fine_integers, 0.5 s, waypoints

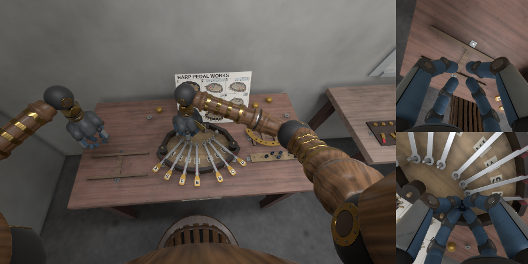R 582 6 147, 0 -1 -100, 4 100 -1, 12, tips 0 -16 179, 16 0 179, -1 16 178, -16 0 177. L 552 423 197, 0 0 -100, 96 -29 0, 27, tips 0 23 179, 23 0 179, 0 -23 178, -24 0 179. Base. Head -4 58. Camera 105 -2 934, 52 -4 -85, -8 -100 0
58230,621,14664,-665,-31381,147,1239,0,-1591,17883,1623,32,17852,-130,1607,17800,-1631,39,17725,55206,42307,19687,-25241,-18683,-3,2701,0,2345,17862,2332,-1,17882,14,-2316,17838,-2381,41,17867,0,0,0,-765,10134

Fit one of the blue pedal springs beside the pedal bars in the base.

59598,4445,12363,674,-31466,-26,0,0,-1193,17686,1223,-66,17652,-88,1092,17560,-1320,93,17583,55198,42225,19730,-25211,-18690,125,2752,0,2291,17813,2293,-25,17820,4,-2352,17855,-2230,37,17787,-1,-1,3,-768,10135
